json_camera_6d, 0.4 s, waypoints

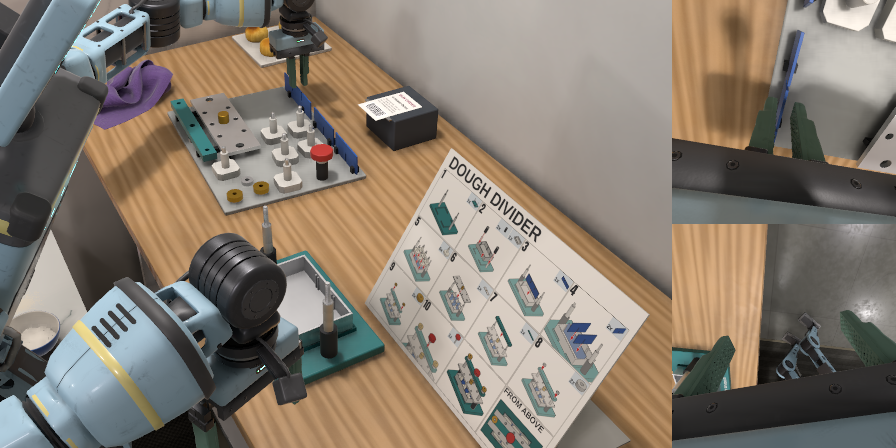R -90 218 917, 1 79 61, -65 47 -60, 110. L -84 -321 1881, 1 79 61, -91 26 -32, 16. Base. Camera 1789, -1 -79 -61
{"right": {"position": [-0.090, 0.218, 0.917], "rotation": [0.756, 0.394, -0.523, -0.654, 0.466, -0.596], "gripper": 0.110}, "left": {"position": [-0.084, -0.321, 1.881], "rotation": [0.414, 0.555, -0.722, -0.910, 0.259, -0.323], "gripper": 0.016}, "base": [0.000, 0.000, 0.000]}

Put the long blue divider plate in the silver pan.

{"right": {"position": [-0.090, 0.217, 0.916], "rotation": [0.756, 0.394, -0.522, -0.654, 0.465, -0.596], "gripper": 0.110}, "left": {"position": [-0.083, -0.295, 1.900], "rotation": [0.414, 0.555, -0.722, -0.910, 0.258, -0.323], "gripper": 0.016}, "base": [0.000, 0.000, 0.000]}
